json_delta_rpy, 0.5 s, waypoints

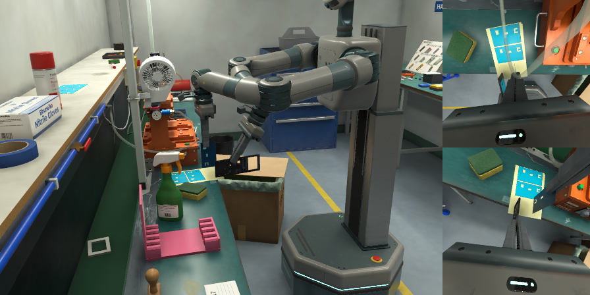R 568 208 67, 49 -3 -87, 16 -98 13, 5. L 671 159 121, 0 1 -100, 15 -99 -1, 0. Base. Camera 780 1654 632, -11 -94 -33, -99 13 -3

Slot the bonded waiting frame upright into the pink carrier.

{"right": {"position": {"x": -13.2, "y": -4.0, "z": 18.9}, "rotation": {"roll": -0.1, "pitch": 0.0, "yaw": -0.5}, "grip": 0.00}, "left": {"position": {"x": -0.3, "y": 0.4, "z": -0.5}}, "base": {"forward": -0.1, "left": -0.1, "turn_left": 0.0}}
